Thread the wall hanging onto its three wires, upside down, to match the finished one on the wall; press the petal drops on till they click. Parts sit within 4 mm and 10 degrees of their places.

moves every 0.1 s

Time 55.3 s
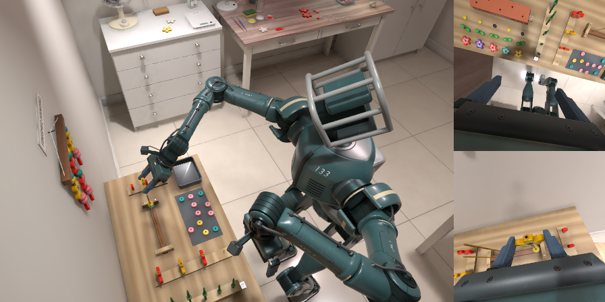C550 R421749417435571471461501592055e488704501 L521703334500600501460499591110e584673302

hold
hold
R500511500
R500524500
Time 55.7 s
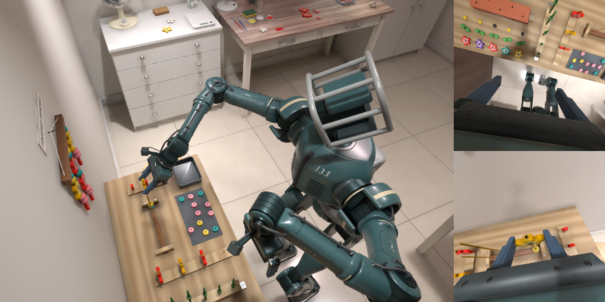C550 R421752417435571472461501592055e488704501 L521703334500600501460499591110e584673302

R500539500
R500548500e497517495
R500543501e497513495
R500529501500500500513e499510497
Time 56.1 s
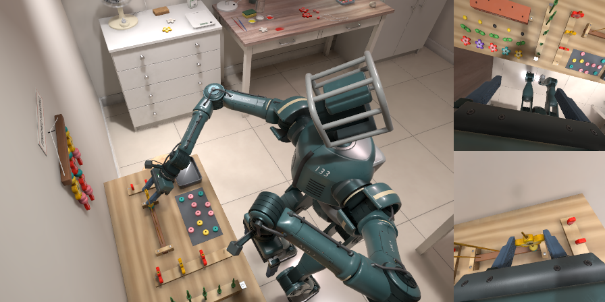C550 R421770417435571471460501592055e487711499 L521703334500600501460499591110e584673302

R501515501
hold
hold
hold
hold
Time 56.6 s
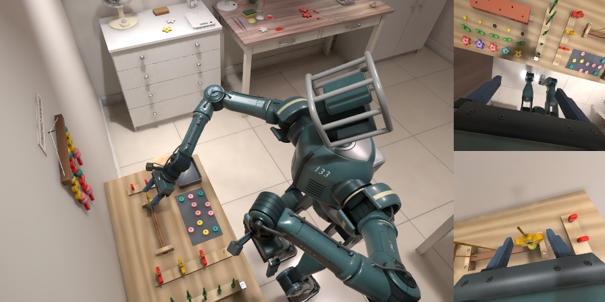C550 R421772417435571472461501592068e487712498 L521703334500600501460499591110e584673302

R511500504
R524500508500500500463
R536503505
R542507496
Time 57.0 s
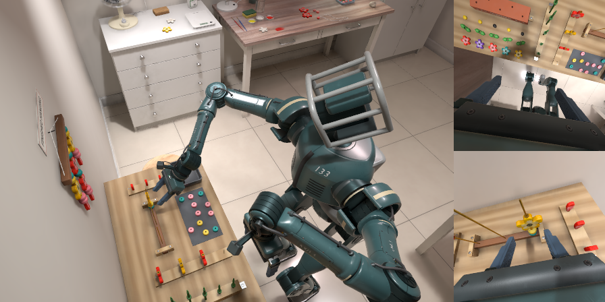C550 R433773419435571472461501592054e489713503 L521703335500600501460499591110e584673302

R545510485
R545511479
R545512476
R545513475
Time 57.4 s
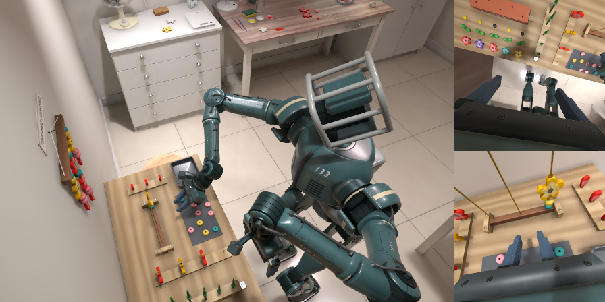C550 R453778410435570472461501592031e487717499 L521703334500600501460499591110e584673302

R545513475
R543512476501500500500
R534509482
R523506488e496504481
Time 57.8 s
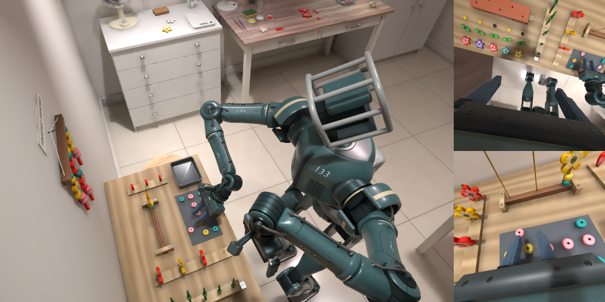C550 R469782402435570472461500592031e484723487 L521703334500600501460499591110e584673302

R511504494
R503501498
hold
hold
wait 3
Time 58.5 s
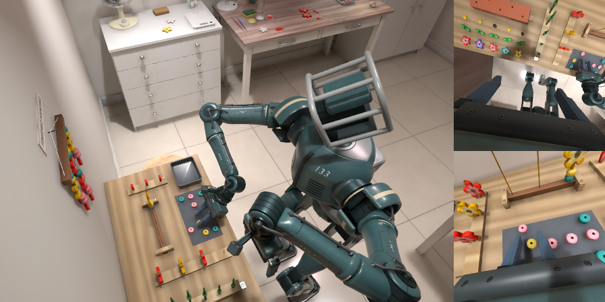C550 R471783401435571472461500592031e484723484 L521703334500600501460499591110e584673302

R499501500
hold
hold
hold
R501507500
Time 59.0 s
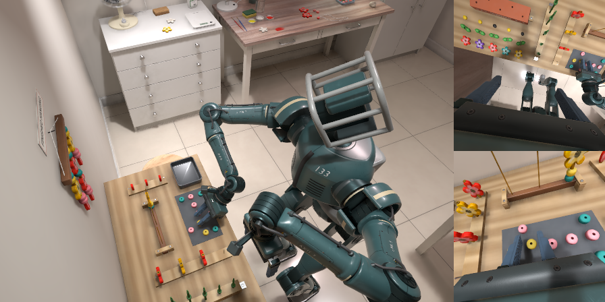C550 R471783401435571472461500592031e484723484 L521703334500600501460499591110e584673302

R501514500
R501518499
R501517500500500500487
R500510500
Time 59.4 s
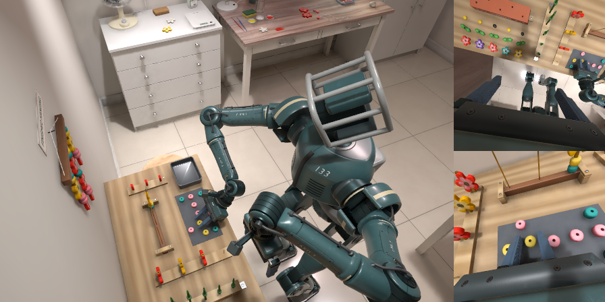C550 R471790401435571472461500592030e485727483 L521703334500600501460499591110e584673302

R500504500
hold
R500501500500500499493
hold
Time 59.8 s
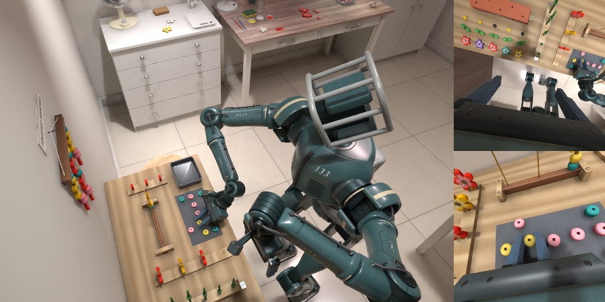C550 R471791401435571472461500592022e485727483 L521703334500600501460499591110e584673302

hold
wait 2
R500494500
R499485500
R494472499
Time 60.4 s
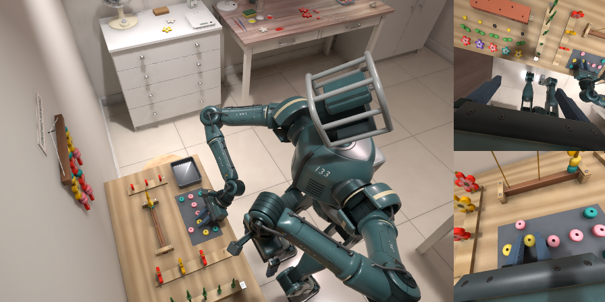C550 R471788401435571472461500592022e484726484 L521703334500600501460499591110e584673302

R488463500
R481458499
R476458498
R473459498
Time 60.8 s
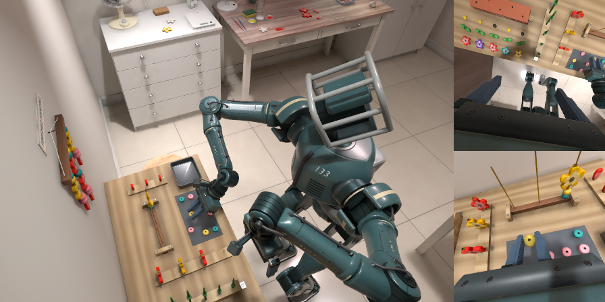C550 R463771400435571472461500592022e484716487 L521703334500600501460499591110e584673302

R473459499
R473458499
R473459499
R473459498
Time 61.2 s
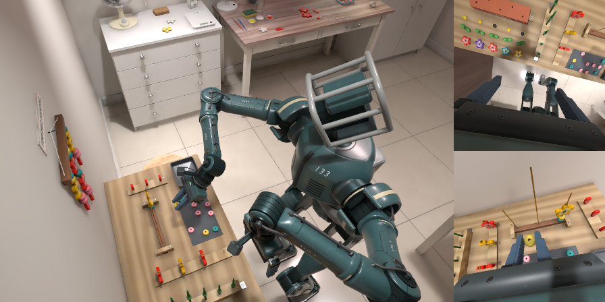C550 R452753400435571472461500592022e484707489 L521703334500600501460499591110e584673302

R473459498e502478501
R473460499
R473464501500500501500
R477474502
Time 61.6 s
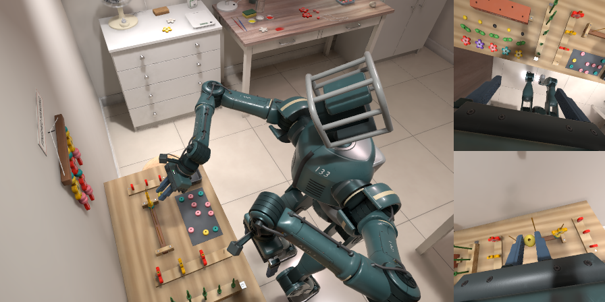C550 R440735399435571472461500592022e485699489 L521703334500600501460499591110e584673302

R483485503
R490493502
hold
hold
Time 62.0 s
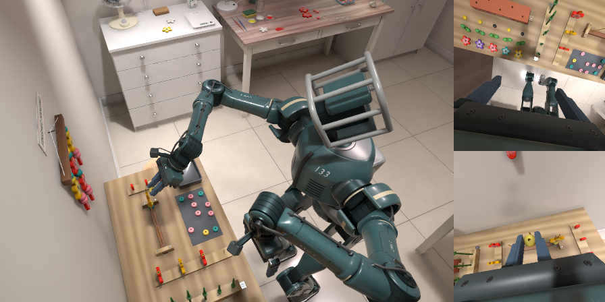C550 R435731400435571472461500592022e485698488 L521703334500600501460499591110e584673302

hold
hold
hold
R501501500
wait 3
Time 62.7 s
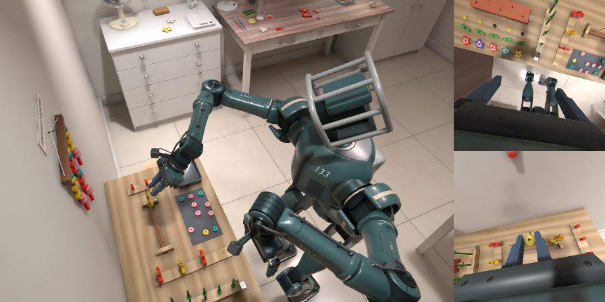C550 R435732400435571472461500592022e485698488 L521703334500600501460499591110e584673302

R491501497
R483501494
R485502495
R493503497
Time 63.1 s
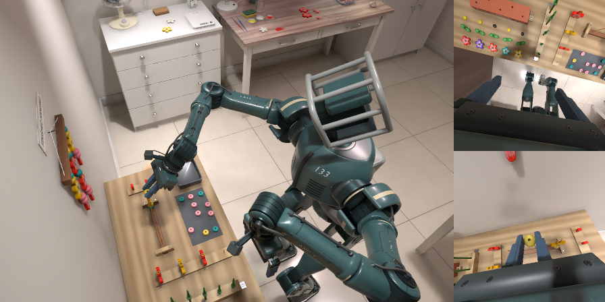C550 R430732398435571472461500592022e484699486 L521703334500600501460499591110e584673302

R497505499
R499508499
R499515499
R500523500
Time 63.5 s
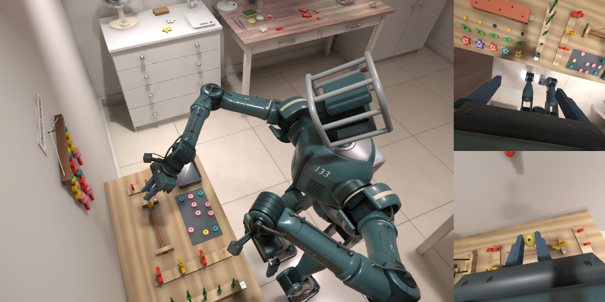C550 R429736398435571472461500592022e484700485 L521703334500600501460499591110e584673302

R500534500
R500544500
R500549500
R500549500
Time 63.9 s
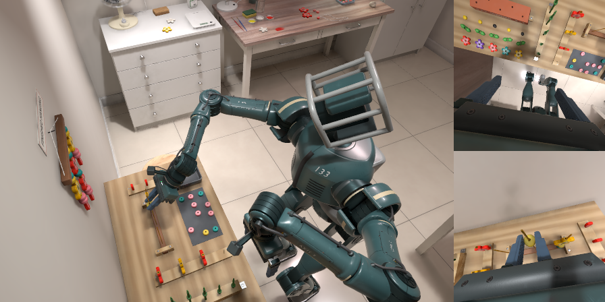C550 R429754397435571472461500592022e483709485 L521703334500600501460499591110e584673302

R500549501e499518496
R501548500e500519496
R501548500e501523496
R500545500e501522494
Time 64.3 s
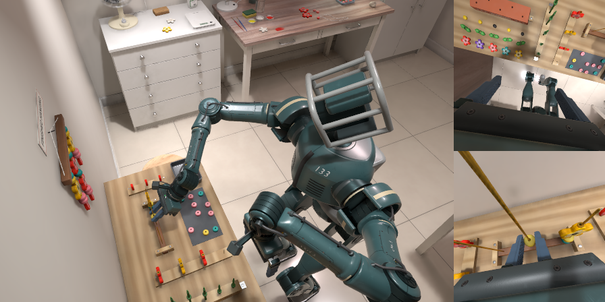C550 R429775398435571472461500592022e483718483 L521703334500600501460499592110e584673302

R500535500
R500523500500500500510
R500510500500500500509
hold
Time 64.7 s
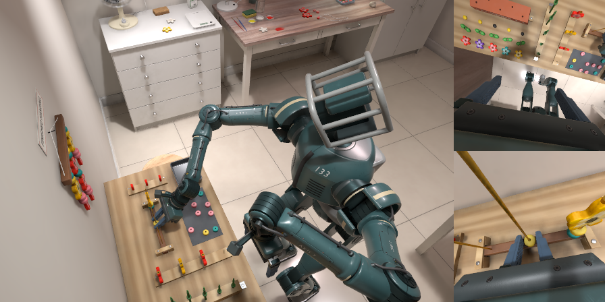C550 R430786398435571472461500592031e484723482 L521703334500600501460499591110e584673302

hold
hold
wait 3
R500499500
hold
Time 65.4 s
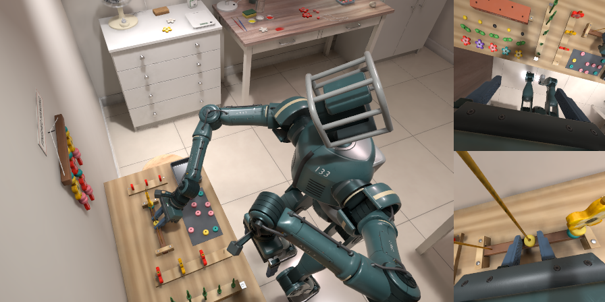C550 R429786398435571472461500592031e484723482 L521703334500600501460499591110e584673302

hold
hold
R512495505
R523491511
R528490519
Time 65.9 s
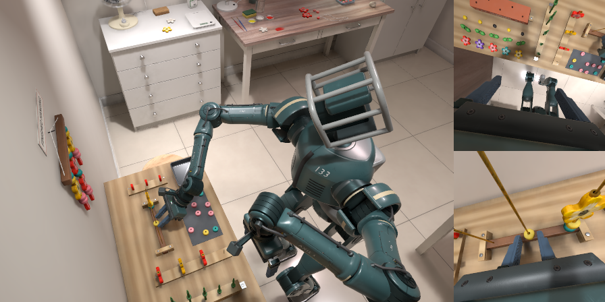C550 R434784400435571472461500592031e484722485 L521703334500600501460499591110e584673302

R527494526
R523498534
R520502539
R518503541
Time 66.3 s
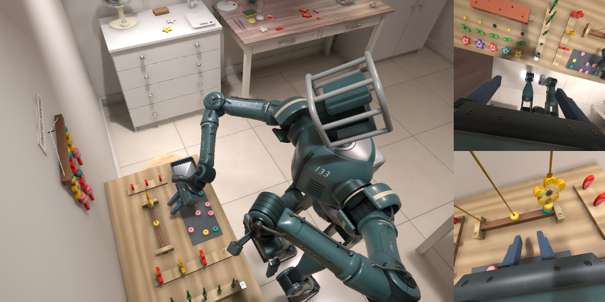C550 R445782414435571472461500592031e488721500 L521703334500600501460499591110e584673302

R517503538
R513502529
R508502518
R503501509
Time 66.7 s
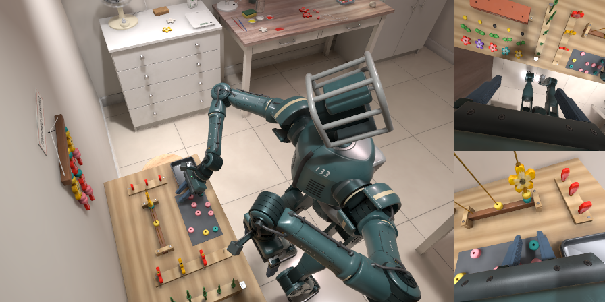C550 R450783427435571472461500592031e495720513 L521703334500600501460499591110e584673302

hold
R500500500
hold
R500501500
R500507500
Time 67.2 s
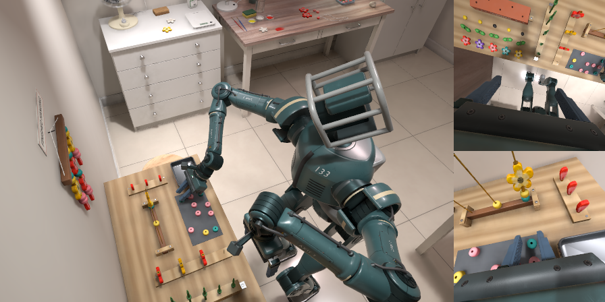C550 R451783428435571472461500592031e495720513 L521703334500600501460499591110e584673302

R500514500
R500517500
R501517500500500500487
R500511500
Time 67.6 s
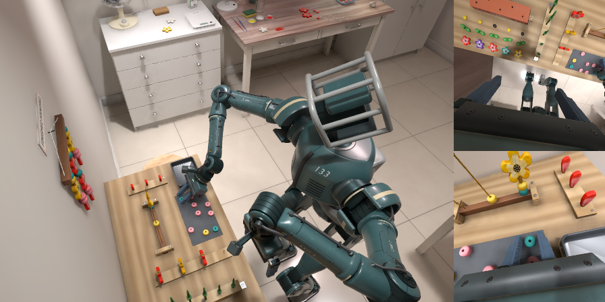C550 R451790428435571472461500592031e495723512 L521703334500600501460499591110e584673302

hold
R500501499
hold
R500501499500500500493
R500501499500500500504
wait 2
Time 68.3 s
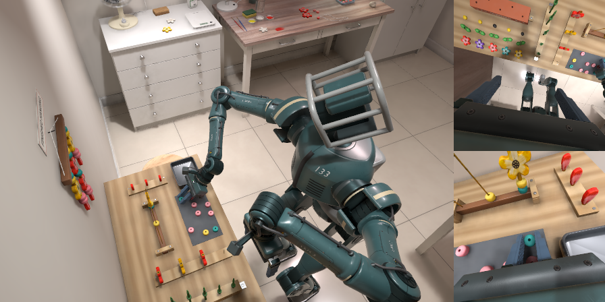C550 R451791428434570473461500592022e495724512 L521703334500600501460499591110e584673302

R501494500
R500484499
R496469494e497483500
R493457488
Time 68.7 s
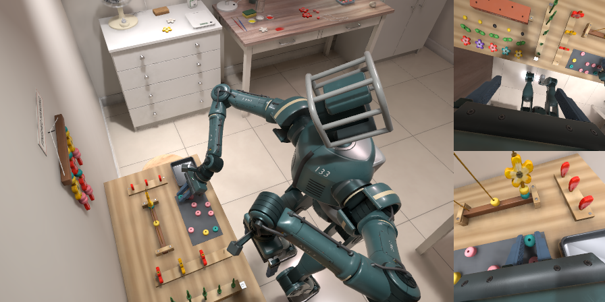C550 R450784427435570472461500592022e494720512 L521703334500600501460499591110e584673302

R490452482
R488451478
R486451477
R486451476
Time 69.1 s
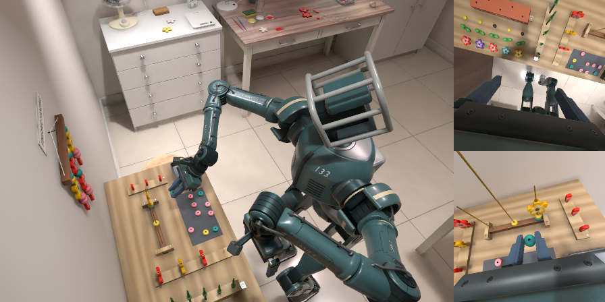C550 R445762418435571473461500592022e490712506 L521703334500600501460499591110e584673302

R486452476
R486452476
R486453476
R486456476e494477477
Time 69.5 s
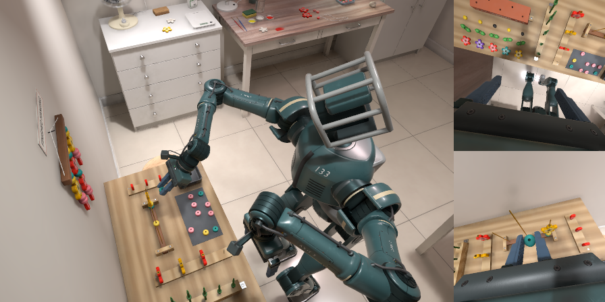C550 R439742407435571473461500592022e487703496 L521703334500600501460499591110e584673302

R487467478
R490480483
R494491490
R498497497499499500500
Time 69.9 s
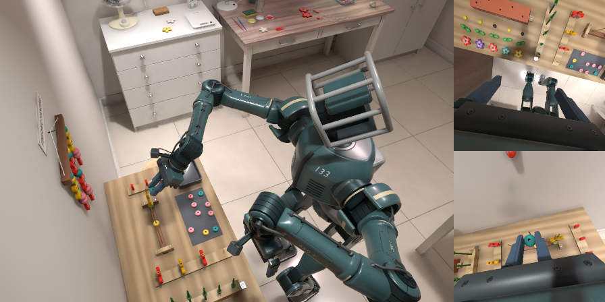C550 R435731400435571473461500592022e485698488 L521703334500600501460499591110e584673302

hold
R500501501500500500500
R499501499
R491501496
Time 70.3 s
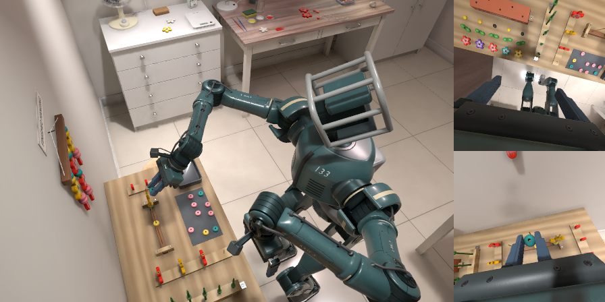C550 R435731400435571472461500592022e485698488 L521703334500600501460499591110e584673302

R484502494
R486503496
R493503498
R497504499
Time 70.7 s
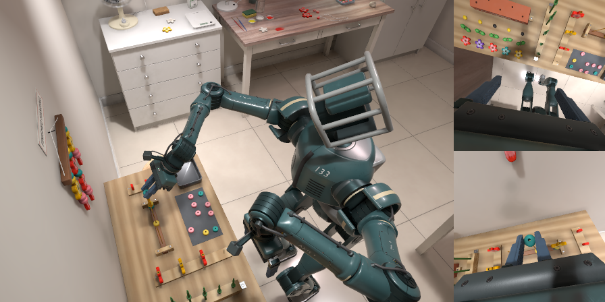C550 R430733398435571472461500592022e484699486 L521703334500600501460499591110e584673302

R499508499
R500518499
R500529500
R500541500
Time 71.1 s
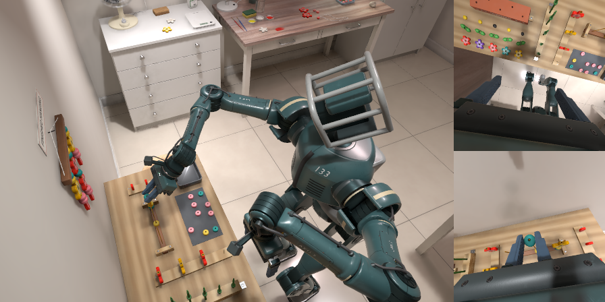C550 R429740397435571472461500592022e484702485 L521703334500600501460499591110e584673302

R500550500
R500555500
R500555500
R500555500e500523496
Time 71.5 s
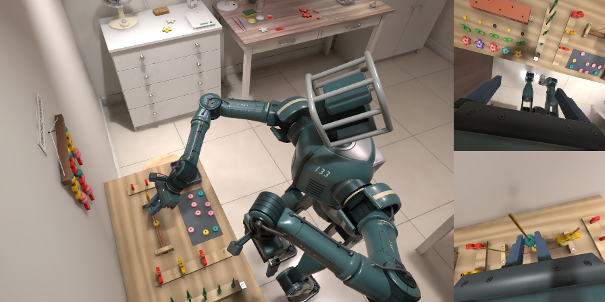C550 R429763397435571472461500592022e483713485 L521703334500600501460499591110e584673302

R501552500e500521493
R501542500
R501528501500500500510
R500513501500500500509
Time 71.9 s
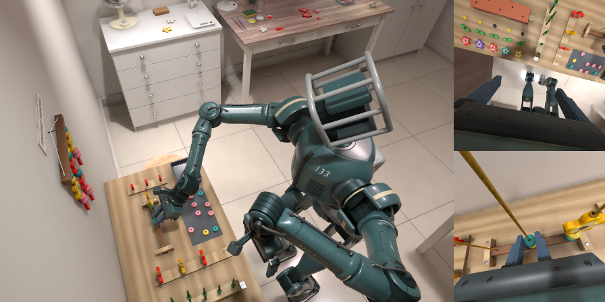C550 R429781398435571472461500592027e483721482 L521703334500600501460499591110e584673302

R500504500
hold
hold
hold
R512494505
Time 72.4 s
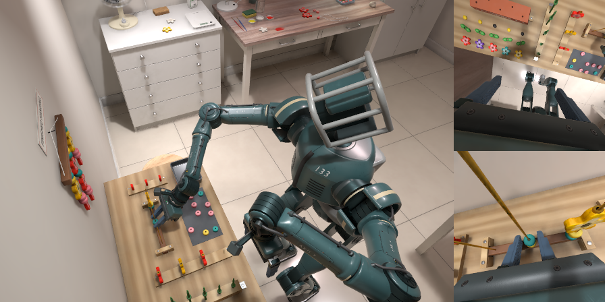C550 R429782398435571472460500592031e483722482 L521703334500600501460499591110e584673302

R524489508500500500537
R531487501
R535487488
R535487474
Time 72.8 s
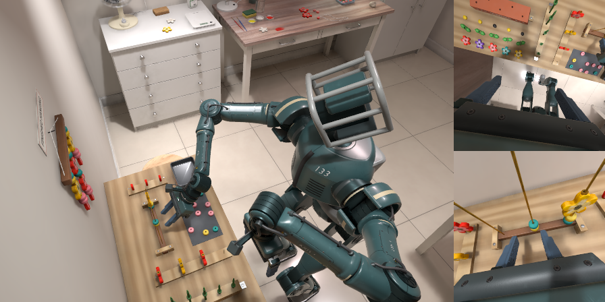C550 R442777397435571472460500592050e484720485 L521703335500600501460499591110e584673302

R533488466
R532489462
R532489462
R533492463
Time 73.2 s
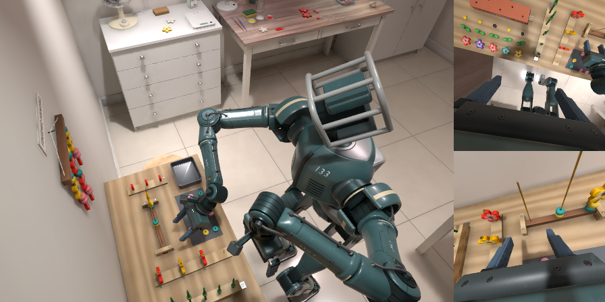C550 R457772382435571472461500592068e482720470 L521703334500600501460499591110e584673302

R535495463e502498459
R536498464500500499500
R534499467
R527500474
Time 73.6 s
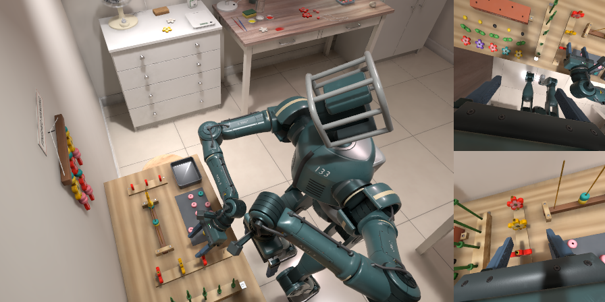C550 R472771367435571472461500592068e485720452 L521703334500600501460499591110e584673302

R518500483
R508500492
hold
R500501500
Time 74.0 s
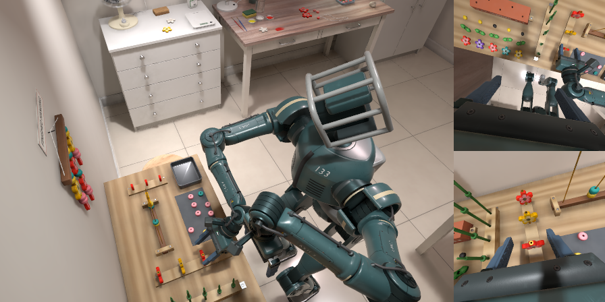C550 R477771362435571472461500592068e486721447 L521703334500600501460499591110e584673302

hold
hold
hold
R500505500
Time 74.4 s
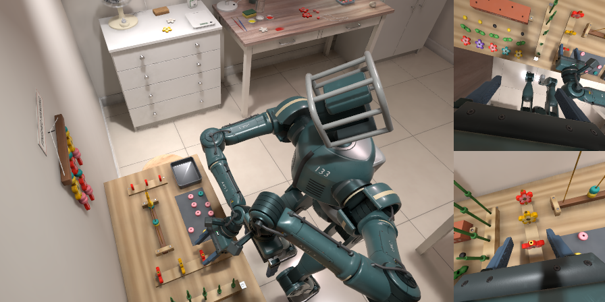C550 R477771362435571472461500592068e486721447 L521703334500600501460499591110e584673302

R500512500
R500520500
R500524500
R500521500
